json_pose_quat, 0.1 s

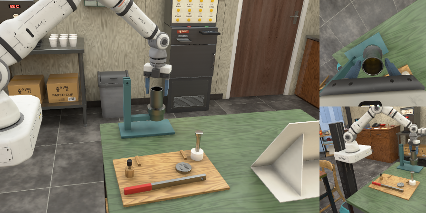R 633 266 984, 0 0 -100, 90 -43 0, 70. Base. Camera 355 -923 1465, 22 88 -41, 97 -23 3
{"arm": {"position": [0.633, 0.266, 0.984], "rotation": [0.000, 0.845, 0.535, -0.002], "gripper": 0.070}, "base": [0.000, 0.000, 0.000]}

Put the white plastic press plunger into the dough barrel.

{"arm": {"position": [0.633, 0.255, 1.023], "rotation": [-0.003, 0.849, 0.529, 0.014]}}
